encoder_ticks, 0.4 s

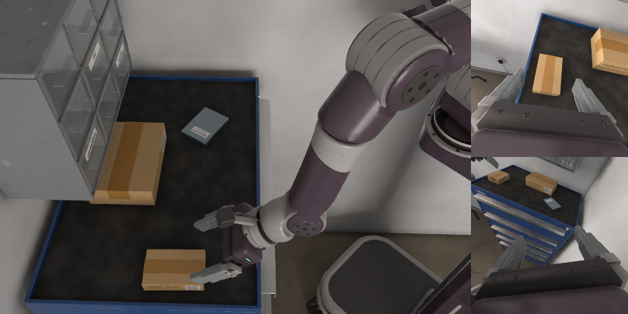R joints -10 18 47 132 -42 -76 142, 334 10 212, 50 75 -44, 86 -33 40, 94. L joints 74 29 55 85 147 41 9, 272 625 109, 54 55 -64, 73 -69 2, 94. Torso joints 928. Camera -28 823 819, 46 -43 -78, -69 -73 0
1935,2253,2579,3545,1564,1186,3662,94,2886,2381,2669,3020,3716,2515,2150,94,928

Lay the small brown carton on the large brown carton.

1936,2253,2579,3544,1564,1186,3662,94,2879,2415,2680,2982,3738,2547,2123,94,928
